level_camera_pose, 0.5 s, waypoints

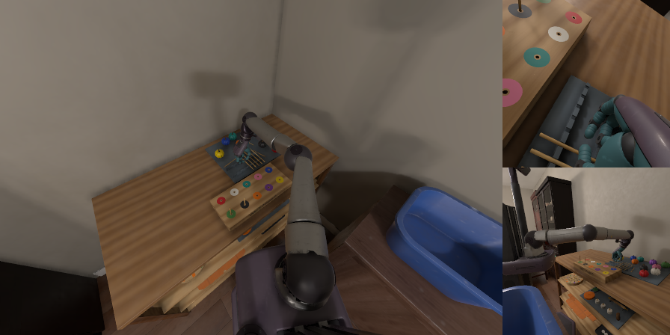R -32 711 638, 26 97 2, -79 22 -57, 2, tips 18 35 107, 18 59 108, 6 44 74, -10 40 66, -21 39 59. Base. Head -8 50. Camera 759, 0 77 64, 100 0 0
R492678409526597502421522443002t500500500i500500500m500500500r500500500l500500500 B500500500 E500500

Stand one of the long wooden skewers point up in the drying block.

R494686412524597505424522439002t500500499i500500501
